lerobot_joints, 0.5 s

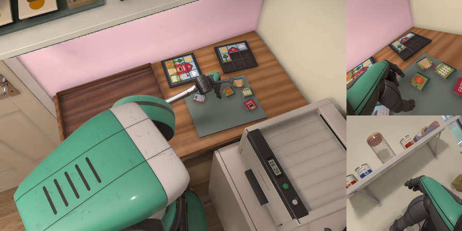R joints 13 9 3 134 26 -52 66, 517 -148 379, 60 78 -15, 79 -56 26, 96, tips 15 -12 123, 21 106 124, 4 106 125, -13 107 122, -28 104 102. L joints -25 22 36 126 6 -79 73, 317 532 57, 33 -3 -94, -12 -99 -1, 41, tips 15 -8 124, 15 -85 126, 6 -43 74, -10 -40 66, -21 -39 60. Torso joints 325. Base. Camera 152 -181 1096, -4 50 -87, 100 -4 -7
{"right_j1.pos": 12.9, "right_j2.pos": 8.8, "right_j3.pos": 2.6, "right_j4.pos": 134.2, "right_j5.pos": 26.3, "right_j6.pos": -52.2, "right_j7.pos": 65.7, "right_grip.pos": 100, "right_thumb_x.pos": 15.0, "right_thumb_y.pos": -12.0, "right_thumb_z.pos": 123.1, "right_index_x.pos": 21.1, "right_index_y.pos": 105.6, "right_index_z.pos": 124.2, "right_middle_x.pos": 4.0, "right_middle_y.pos": 106.3, "right_middle_z.pos": 125.3, "right_ring_x.pos": -12.5, "right_ring_y.pos": 106.7, "right_ring_z.pos": 121.6, "right_little_x.pos": -28.1, "right_little_y.pos": 104.4, "right_little_z.pos": 102.2, "left_j1.pos": -24.8, "left_j2.pos": 21.5, "left_j3.pos": 35.7, "left_j4.pos": 125.7, "left_j5.pos": 5.6, "left_j6.pos": -79.1, "left_j7.pos": 73.4, "left_grip.pos": 43, "left_thumb_x.pos": 14.7, "left_thumb_y.pos": -8.2, "left_thumb_z.pos": 124.2, "left_index_x.pos": 14.6, "left_index_y.pos": -85.4, "left_index_z.pos": 125.5, "left_middle_x.pos": 6.4, "left_middle_y.pos": -43.4, "left_middle_z.pos": 74.1, "left_ring_x.pos": -9.8, "left_ring_y.pos": -40.4, "left_ring_z.pos": 65.7, "left_little_x.pos": -21.4, "left_little_y.pos": -39.3, "left_little_z.pos": 59.9, "t1.pos": 324.8, "forward.pos": 0.0, "left.pos": 0.0, "turn_left.pos": 0.0}

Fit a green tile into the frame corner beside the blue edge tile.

{"right_j1.pos": 12.8, "right_j2.pos": 8.8, "right_j3.pos": 2.6, "right_j4.pos": 134.1, "right_j5.pos": 26.4, "right_j6.pos": -52.1, "right_j7.pos": 65.7, "right_grip.pos": 100, "right_thumb_x.pos": 14.9, "right_thumb_y.pos": -12.0, "right_thumb_z.pos": 123.1, "right_index_x.pos": 21.1, "right_index_y.pos": 105.6, "right_index_z.pos": 124.3, "right_middle_x.pos": 3.9, "right_middle_y.pos": 106.3, "right_middle_z.pos": 125.3, "right_ring_x.pos": -12.6, "right_ring_y.pos": 106.7, "right_ring_z.pos": 121.6, "right_little_x.pos": -28.1, "right_little_y.pos": 104.3, "right_little_z.pos": 102.2, "left_j1.pos": -9.6, "left_j2.pos": 23.4, "left_j3.pos": 25.2, "left_j4.pos": 117.4, "left_j5.pos": -9.7, "left_j6.pos": -98.4, "left_j7.pos": 87.9, "left_grip.pos": 43, "left_thumb_x.pos": 14.7, "left_thumb_y.pos": -8.3, "left_thumb_z.pos": 124.2, "left_index_x.pos": 14.6, "left_index_y.pos": -85.4, "left_index_z.pos": 125.5, "left_middle_x.pos": 6.5, "left_middle_y.pos": -43.4, "left_middle_z.pos": 74.2, "left_ring_x.pos": -9.9, "left_ring_y.pos": -40.6, "left_ring_z.pos": 65.2, "left_little_x.pos": -21.2, "left_little_y.pos": -39.4, "left_little_z.pos": 59.9, "t1.pos": 325.2, "forward.pos": 0.0, "left.pos": -0.1, "turn_left.pos": 0.0}
